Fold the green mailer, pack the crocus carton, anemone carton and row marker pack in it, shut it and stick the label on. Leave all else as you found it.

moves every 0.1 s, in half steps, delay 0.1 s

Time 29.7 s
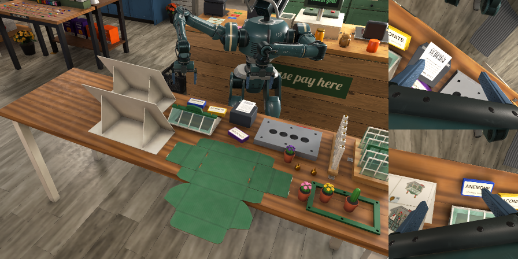C538 R486710624499600500600501496110e483635697 L587699592500600500600500496110e660654608

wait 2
L497500495498500502500
L494500487491498505500
L492500478487498506500
L489498470482498509500
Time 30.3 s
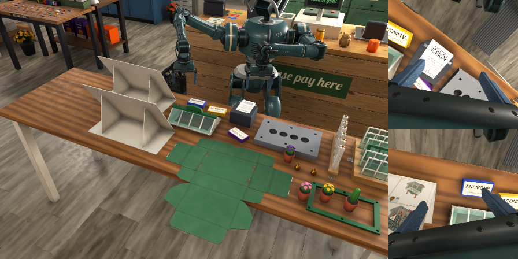C538 R486710624499600500600501496110e483635697 L587699590498600496600502496110e661654608

L484496463476500512500
L479492456469500515500
L477486449466500518500
L471478444462504522500
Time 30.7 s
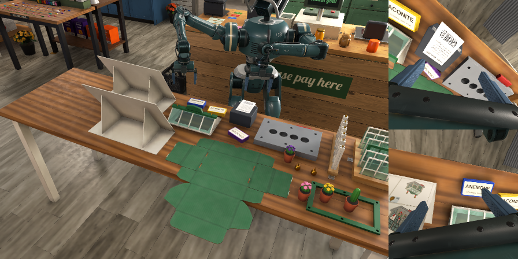C538 R486710624499600500600501496110e483635697 L583697581489597477599511496110e662653608

L467470443457508523500e516488501
L463458445455510525500e516482503
L458446450452514528500e522488502
L454438461448522529500e522490502
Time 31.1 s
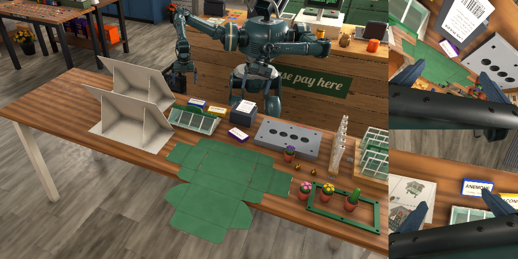C538 R486710624499600500600501496110e483635697 L575690569470581449595525484110e666651608

L452428475448528529500e524490502
L446420493446534529500e526492503
L448414507446540527500e524486504
L449408521443546522500e528488505
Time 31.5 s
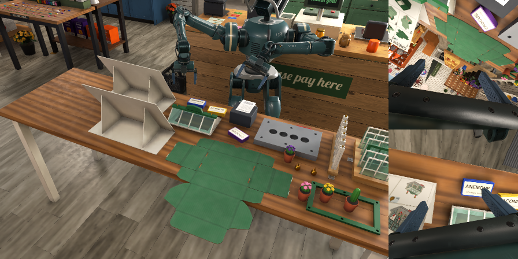C538 R486710624499600500600501496110e483635697 L564674565442547434582532452110e670649609

L455408537440552518500e530488505
L462416552439556512500e532488506
L475428561438558503500e531488508
L486444569438558497500e531490508
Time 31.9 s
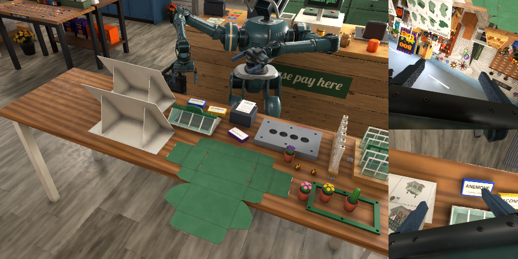C538 R486709624499600500600501496110e483635697 L555655574415513449552509415110e676646610

L497466577439558491500e531492508
L508488579438556483500
L520508569437552479500
L533524555437550475500e531492510
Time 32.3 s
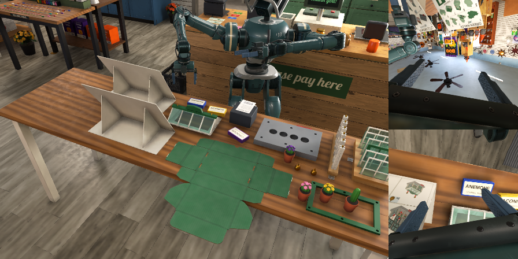C538 R486709624499600500600501496110e483635697 L556649590401506485511463408110e683643612

L548540541439548469500e530490512
L560554529442544463500e530488513
L570566517447540458500e528490513
L581572504449538454500e526492513
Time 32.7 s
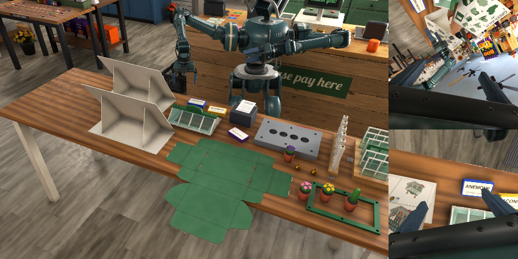C538 R486710624499600500600501496110e483635697 L569661599407535514464428441110e691640615

L590574494453536453500e524492512
L600572483460532450500e524492512
L608568475464528449500e522492512
L611560469468524450500e522492512
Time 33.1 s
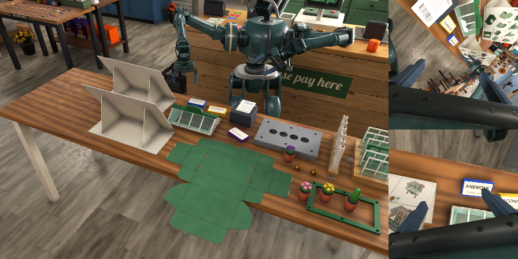C538 R486709624499600500600501496110e483635697 L591676595430570517428434477110e697639618

L611550467472520450500e520494512
L611540467476516451500e518494511
L611530467480512454500e516494511
L605520468485510457500e516494511
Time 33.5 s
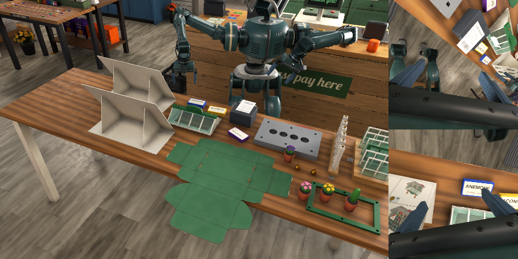C538 R486710624499600500600501496110e483635697 L615685588461592509408461497110e702638621

L596514472489508461500e511496508
L587508477490504466500e511496508
L576502481491502468500e509496508
L564498485495502473500e505496505
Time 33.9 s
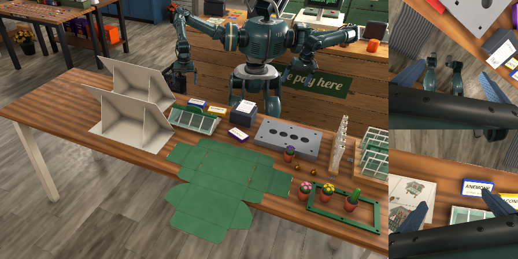C538 R486710624499600500600501496110e483635697 L633687583484599503401484503110e704637622

L551498489498502479500e505498505
L540498493499500486500e504498503
L527500495498500489500e504500503
L513500498
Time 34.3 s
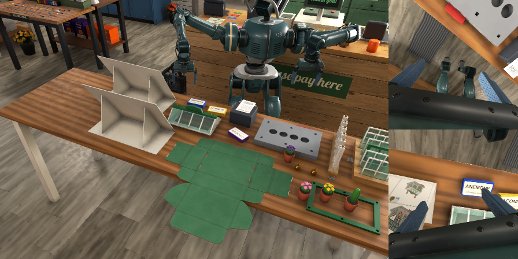C538 R486709624499600500600501496110e483635697 L643687581498600500400498504110e705637623

hold
L500498500
hold
hold
R528488503
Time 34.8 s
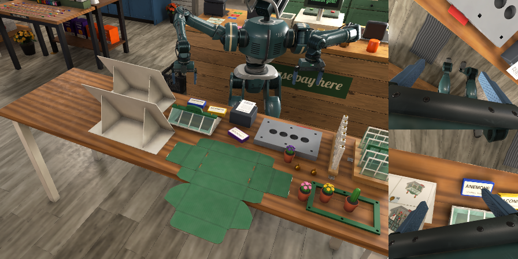C538 R486709624499600500600501496110e483635697 L644687581500600500400500504110e706637624

R558476506
R580464508
R590460510
R592462510e510476490
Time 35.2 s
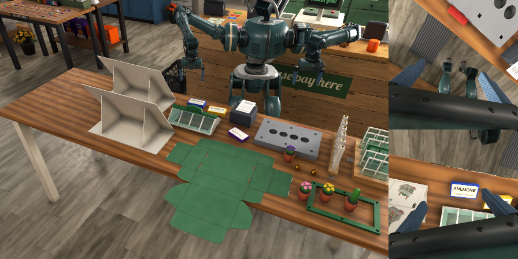C538 R500704626499600499600501496110e484633697 L644687581500600500400500504110e706637624

R590462510
R581466510
R572470509
R560474507
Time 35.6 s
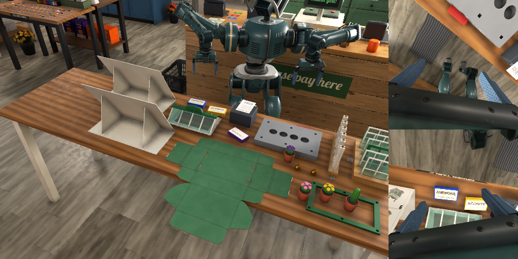C538 R518696628499600499600501496110e486628695 L644687581500600500400500504110e706637624

R550480505
R528490503
R510496500
hold
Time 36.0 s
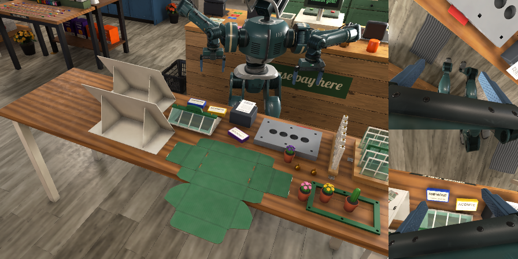C538 R527692628499600499600501496110e489623692 L644687581500600500400500504110e706637624

R500500500502500500500
hold
R498500500500500500500
hold
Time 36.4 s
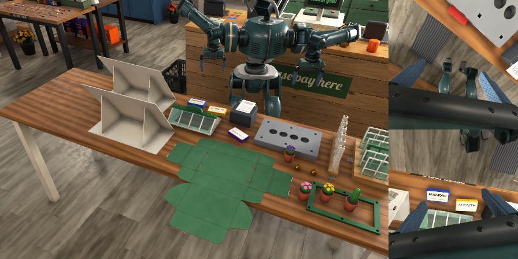C538 R527692628499600500600501496110e489623691 L644687581500600500400500504110e706637624

hold
hold
R500500498498500500500
R498502489494502499500
R493502481488504498500
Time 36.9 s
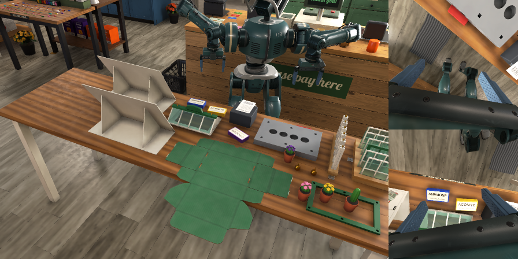C538 R526692628499600499600501496110e489623692 L644687581500600500400500504110e706637624

R491502470482506497500
R489504457477508494500
R485502447473510493500
R482498440467512492500
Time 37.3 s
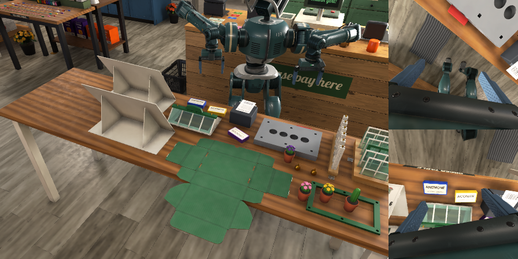C538 R525693622502599487600497492110e487627693 L644687581500600500400500504110e706637624

R482494432459512491500
R483490424455512488500
R484484418452510485500
R489476415450508485500
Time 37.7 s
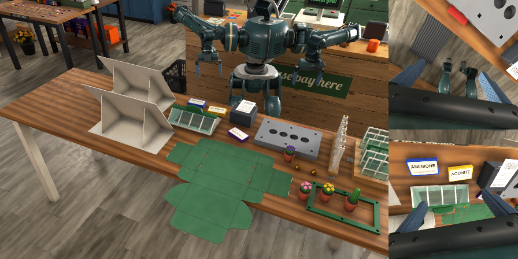C538 R520691605507589455598484485110e482637696 L644686581500600500400500504110e706637624

R495468414446504482500e479558502
R503460415443500480500e480568496
R515452417441496479500e481568491
R529444426441490477500e484566485
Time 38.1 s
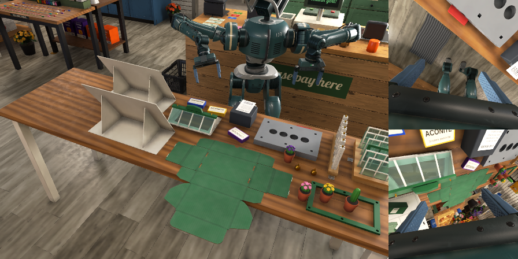C538 R519685589516567427594468491110e479647696 L644687581500600500400500504110e706637624

R546436437439482479500e488566478
R556426447436476485500e491562468
R558412460434470496500
R556404473429468512500
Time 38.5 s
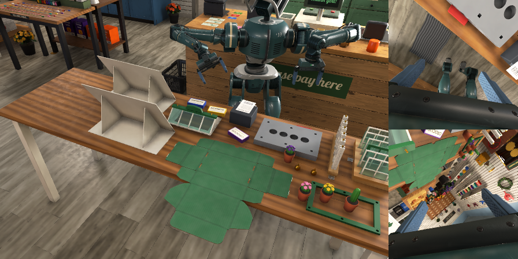C538 R528672574533525409588457520110e476661691 L644687581500600500400500504110e706637624

R559400488425466523500e499540457
R570412506426464529500e502532454
R580426520427460536500e506524446
R593452535430456542500e508518443
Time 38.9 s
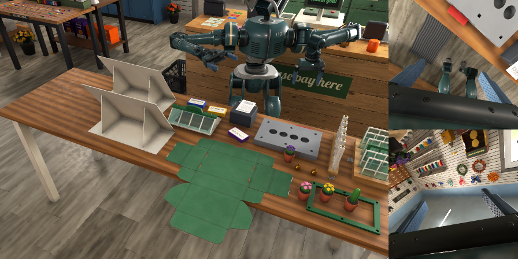C538 R545650572560481422579499561110e476671679 L644687581500600500400500504110e706637624

R599474546433454545500e511510441
R600500554436454550500e512502441
R595526558440452554500e515492440
R584550555447452560500
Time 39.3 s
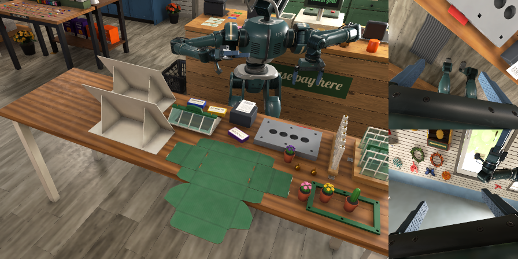C538 R563646581586477455551549571110e478672669 L644687581500600500400500504110e706637624

R568568551452454563500
R551584546456454567500e520474447
R529592534459458568500e521464451 Le500498500
R504594521465462571500e522460457
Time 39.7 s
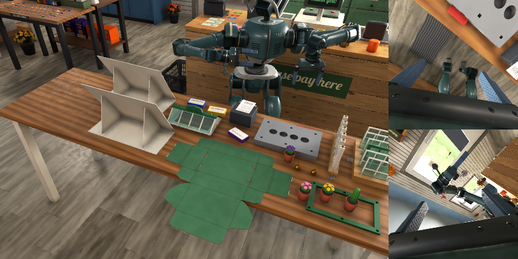C538 R579660592599512492495584554110e483668657 L644686581500600500400500504110e706637624

R484594509469464572500e523460459
R466584498473470570500e525456464
R451570489478474569500e524460468
R438556483482480568500e523458474
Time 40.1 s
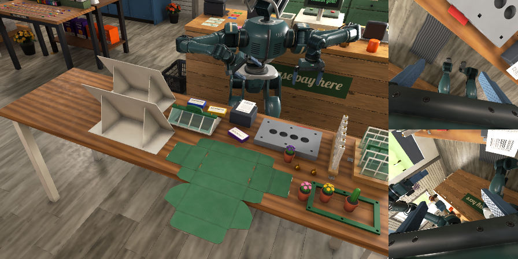C538 R576679594579560508440576525110e487660648 L644687581500600500400500504110e706637624

R431542480485484564500e522458480
R429526477486488558500e521460483
R431512478489492553500e519464487
R435504478491494549500e518466489
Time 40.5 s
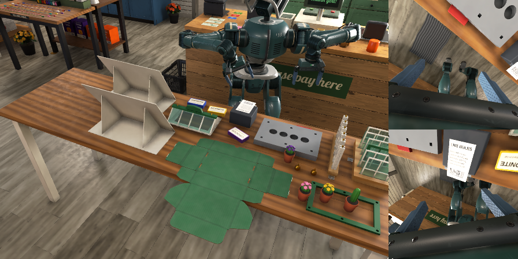C538 R560689589537593506407536507110e493649643 L644687581500600500400500504110e706636624

R440498481493496541500e516470493
R450492485494498535500
R460490487495500528500
R471490491496502520500
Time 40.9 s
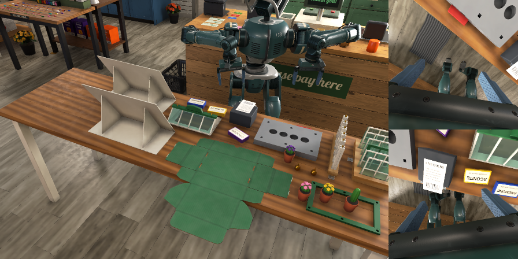C538 R549688586510599502401510504110e495645642 L644687581500600500400500504110e706637624

R481494495498500512500
R492498499499500506500
R498500500
hold
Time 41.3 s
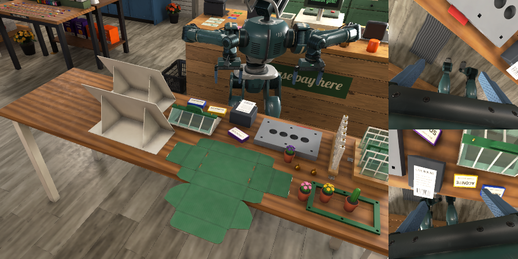C538 R544687585500600500400500504110e497643641 L644687581500600500400500504110e706637624

hold
hold
B503501498
B511503492
B523505484
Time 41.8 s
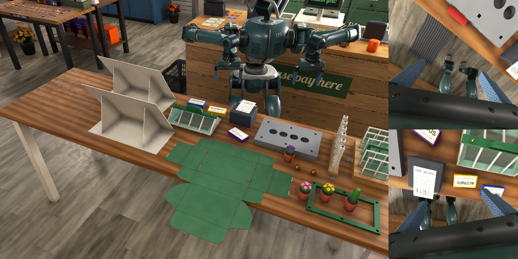C538 R544686584500600500400500505110e497643641 L644686580500600500400500504110e706637623

B534508475
B544510468
B551512463
B558513459
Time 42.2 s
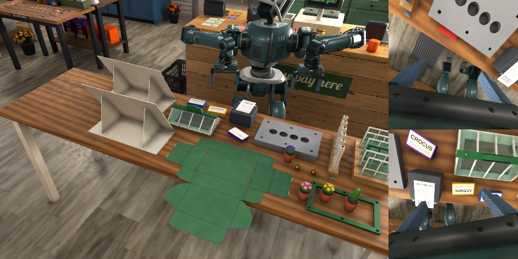C538 R536686572500600500401500514110e495643633 L635686558500600500401500514110e701637595

B562513456
B565513454
B564513454
B562513455
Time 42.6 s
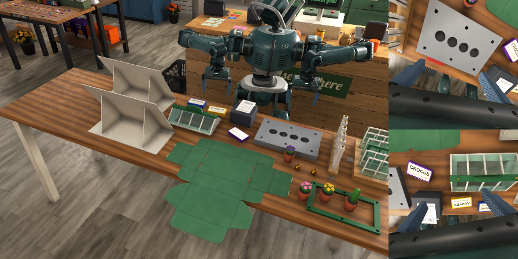C538 R524687555500600500404500528110e491643622 L620687528500600500404500527110e690637555

B557513458
B551512463
B543510469
B534507475
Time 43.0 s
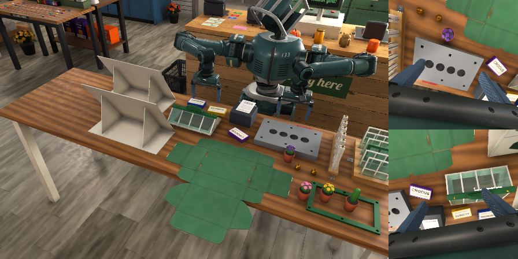C538 R513687544500600500407500537110e487643615 L605687507500600500407500537110e680637530

B524505482
B513503491
hold
hold
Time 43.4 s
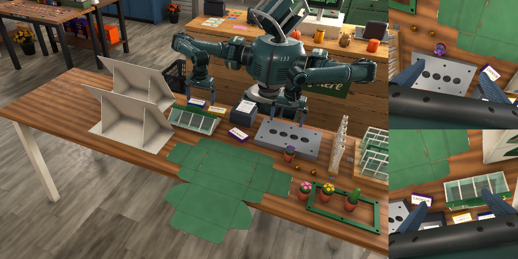C538 R507687540500600500409500542110e485643611 L598687498500600500409500541110e672637515

hold
hold
hold
hold
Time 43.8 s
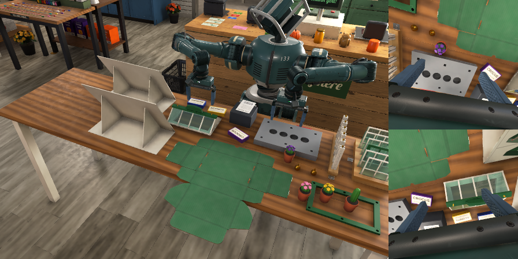C538 R507687540500600500409500541110e485643611 L599687499500600500409500541110e672637516

L500500500
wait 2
R495522493504500499460 L499522494504500499460
R490544486507500497460 L497544485507500497460
R487560479509500495460 L496562479509500495460
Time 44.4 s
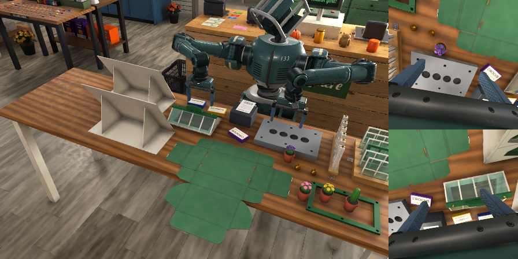C538 R507690539501600502409500542101e485643610 L598690498500600502409499541105e672637515

R485564479509500495460 L494564477509500495460
R485566479509500495460 L496566477509500495460
R485568479509500495460 L496568477509500495460
R485568479509498495460 L494568477509500495460
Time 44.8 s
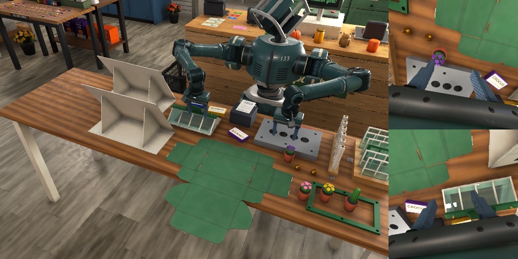C538 R504704535504599509409500541065e486649604 L597704493504600509409500541069e667644512

R485568479509498495460 L494568477509500495460
R487568481509500495460 L496568479509500495460
R489568484509500495460 L497568481509498495460
R492564488509500497467 L498564487509500495463
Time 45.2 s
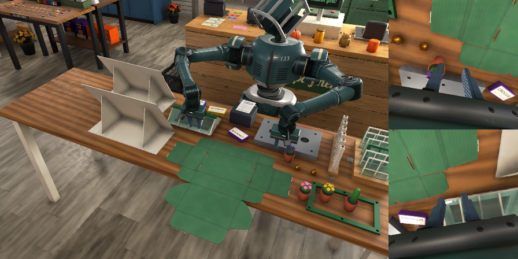C538 R500720530508598517409500541024e488658595 L596720488508598517409500541028e659655509

R495560493509500497500 L501560494509500495500
R498554498507500497500 L502554500507500497500
R500550502505500497500e509516483 L502548502507500497500
R501542504502500498500e506512491 L501542504e492514501
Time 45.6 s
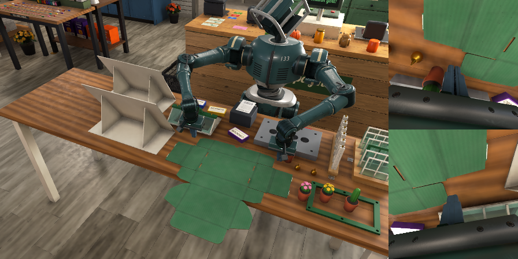C538 R500733529510597523409500541000e491663590 L596732487510597523409500541000e655663509

R501534504 L503536505e496508499
R501532504500500500500 L502530502
R502530502 L500530502
R502518498 L498518500
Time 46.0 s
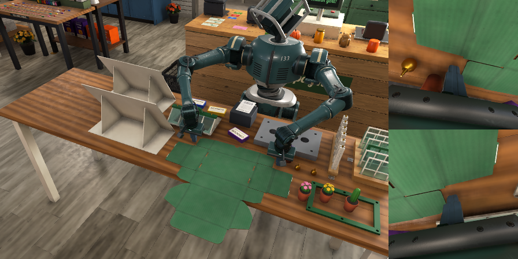C538 R500739530510597524409500540000e491666589 L597739488511597524409500541000e655664509

hold
hold
R516506493 L482506509
R528504489 L467502514
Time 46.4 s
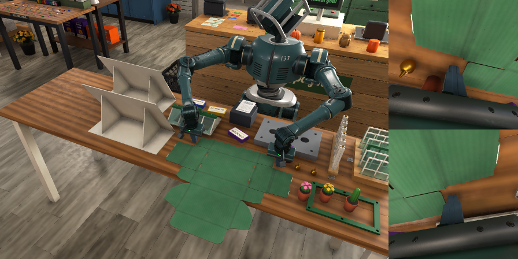C538 R500739530510597523409499541000e491666589 L597739488511597523409500541000e654665509

R526502490 L467502514
R515500497 L484500507
R513492496499500494500 L486492508503500507500
R513482494497500491500 L486482508
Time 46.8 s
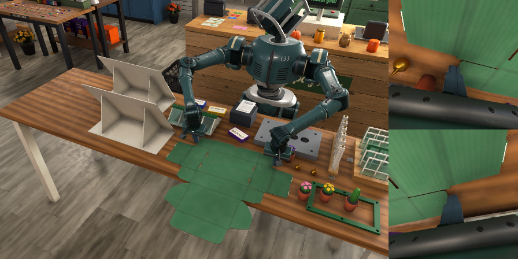C538 R502739529509597524409499541000e492666588 L594739489512596523409501540000e652665509

R516472493495498491500 L484472507503500509500
R520466491495498493500 L480466509503500509500
R524466490495500491500 L478466510505500509500
R522470490495500491500 L478470510504502511500
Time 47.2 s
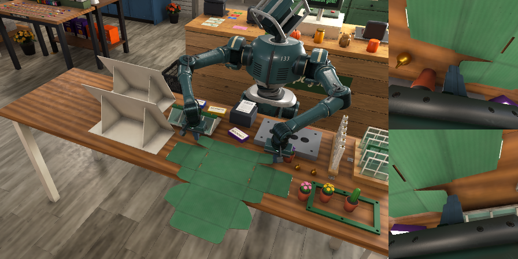C538 R503733529512597523409502541000e491664589 L592733489509597524408499540000e653663509

R502494498494498487500 L497494504506502513500
R482520507493498482500 L518520493507500518500
R484538507491500480500 L518540493509500520500
R498540502491502482500 L504540499509500520500
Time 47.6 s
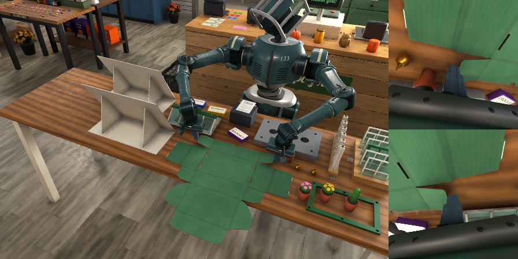C538 R502735529523596518409514540000e489666593 L594735489498596529410486540000e659665508

R507524497489502480500 L493524505508500522500
R514500492488500476500 L485500505508498524500
R522478490486500475500 L478478510508500526500
R520468491487500479500 L478468510508500524500
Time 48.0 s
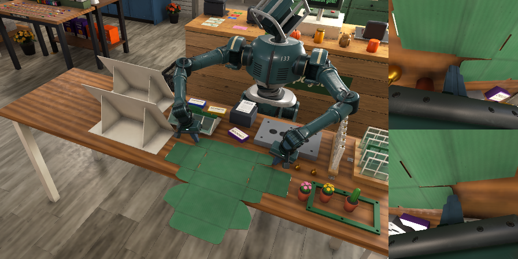C538 R504737528537592511413530539000e488670595 L592737490484593534412471539000e663669508

R520462491487500479500 L478464508508500522500
R522462490489500480500 L478464510508500522500
R524470490491502484500 L476472510507498518500
R526478488492502486500 L476478510506498513500
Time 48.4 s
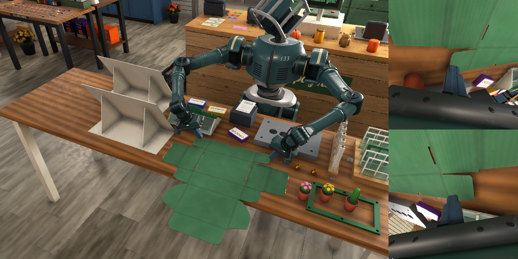C538 R509730526550587503418545536000e486670598 L587730492469587539419455536000e667670509

R529484487 L471484513503500509500
R533490486500500498500 L467488516500500502500
R537494484506500509500 L463494516496500489500
R537500484511498520500 L460500517492500478500
